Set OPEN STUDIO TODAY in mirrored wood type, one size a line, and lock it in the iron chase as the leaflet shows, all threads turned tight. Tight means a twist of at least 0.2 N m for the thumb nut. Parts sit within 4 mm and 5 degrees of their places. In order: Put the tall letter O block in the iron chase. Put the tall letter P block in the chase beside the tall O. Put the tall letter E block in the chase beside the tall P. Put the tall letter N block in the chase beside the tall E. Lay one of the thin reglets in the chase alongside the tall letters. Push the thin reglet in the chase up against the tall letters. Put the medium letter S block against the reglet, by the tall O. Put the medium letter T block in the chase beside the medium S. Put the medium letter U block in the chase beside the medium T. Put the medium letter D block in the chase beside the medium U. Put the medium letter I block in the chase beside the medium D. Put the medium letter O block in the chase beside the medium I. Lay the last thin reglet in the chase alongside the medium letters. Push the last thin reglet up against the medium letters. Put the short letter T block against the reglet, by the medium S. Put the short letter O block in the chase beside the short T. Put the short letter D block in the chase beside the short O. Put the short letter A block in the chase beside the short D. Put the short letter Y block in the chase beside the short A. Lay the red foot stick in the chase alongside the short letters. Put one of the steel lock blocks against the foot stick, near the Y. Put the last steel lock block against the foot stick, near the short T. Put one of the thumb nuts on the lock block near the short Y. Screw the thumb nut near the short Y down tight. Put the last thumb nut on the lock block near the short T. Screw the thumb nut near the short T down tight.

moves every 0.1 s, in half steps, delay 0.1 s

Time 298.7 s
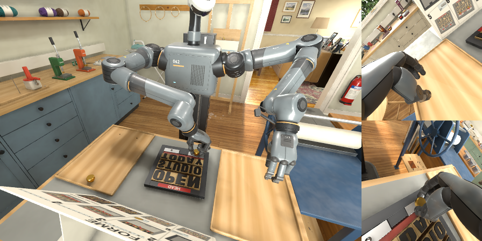C533 R520623379490599498598510517019t517530623i525566624m506564624r487541559e432551420 L574607341499600501531500595039t516482624i526426625m506425625r487460566e633527433

R501498498498578499500r500501498
R501498498500572500500e498450506
R501498498500572500500
R503498500498574499500m500495498r500501499
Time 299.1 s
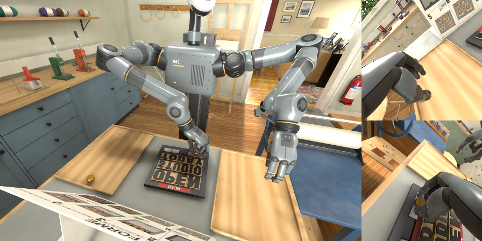C533 R520623379491599504591510460019t517529623i525566624m506564624r487542557e428539423 L574607341499600501531500595039t516482624i526426625m506426625r487460566e633527433

R502498501498576499500
R500498500500592500500e501538496
R501498498500610500500
R501498498499618502500e541536478
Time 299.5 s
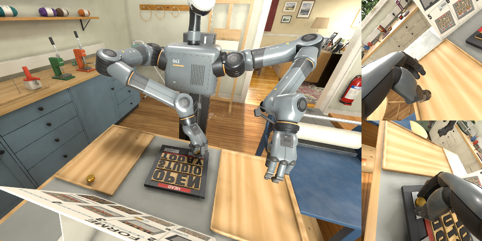C533 R520623379496599509550510414019t517530623i525566624m506564624r486542556e426544423 L574607341499600501531500595039t516482624i526426625m506426625r487460566e633527433

R500498497499620502500
R500498497499622502500e575532468
R500498497499616502500
R500498497500576503500
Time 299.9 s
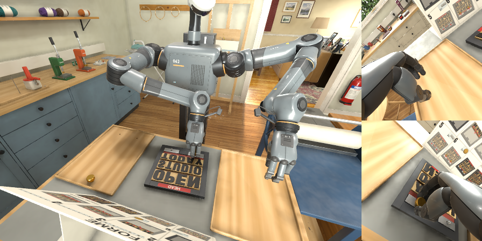C533 R520623379505599509465510407019t516529623i525565624m506564624r486542556e437552418 L574607341499600501531500595039t516482624i526426625m506426625r487460566e633527433

hold
hold
hold
R498496499498502503500t502511498i500496500m500496499
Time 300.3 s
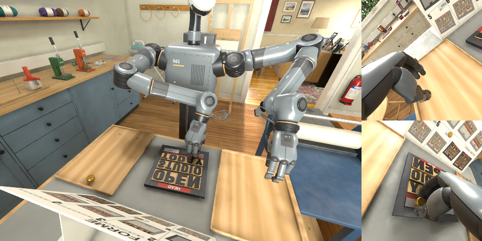C533 R520623379506600508445510417019t516529623i525565624m506564624r486542556e443555416 L574607341499600501531500595039t516482624i526426625m506426625r487460566e633527433

R500494500496494505500t501504499i500499500m500498500
R501496498498456503500t500499500i500500499m500501500e476476505
R500496497500416500500i500501499
R500496500500394500500t500499500i500502500m500502500
